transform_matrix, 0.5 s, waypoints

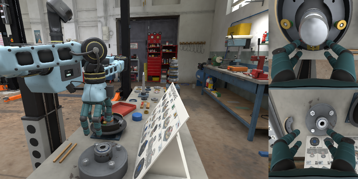R 411 -362 1042, 0 0 -100, 0 100 0, 69, tips 19 -42 131, 19 43 131, -19 42 131, -19 -43 131. L 280 -77 927, 0 0 -100, 0 -100 0, 65, tips 19 40 131, 19 -40 131, -19 -40 131, -19 40 131. Base. Camera 584 -749 1258, -15 96 -25, 99 15 -1
right matrix: -1.000 0.003 -0.002 0.411 0.003 1.000 0.001 -0.362 0.002 0.001 -1.000 1.042; gripper: 0.069; thumb: 0.019 -0.042 0.131; index: 0.019 0.043 0.131; middle: -0.019 0.042 0.131; ring: -0.019 -0.043 0.131
left matrix: 1.000 -0.002 0.001 0.280 -0.002 -1.000 0.003 -0.077 0.001 -0.003 -1.000 0.927; gripper: 0.065; thumb: 0.019 0.040 0.131; index: 0.019 -0.040 0.131; middle: -0.019 -0.040 0.131; ring: -0.019 0.040 0.131
base: 0.000 0.000 0.000

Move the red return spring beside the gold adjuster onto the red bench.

right gripper: 0.068; thumb: 0.018 -0.042 0.132; index: 0.019 0.042 0.131
left matrix: 1.000 -0.002 0.003 0.280 -0.002 -1.000 0.002 -0.077 0.003 -0.002 -1.000 0.924; gripper: 0.046; thumb: 0.019 0.035 0.131; index: 0.019 -0.035 0.131; middle: -0.019 -0.035 0.131; ring: -0.019 0.035 0.131
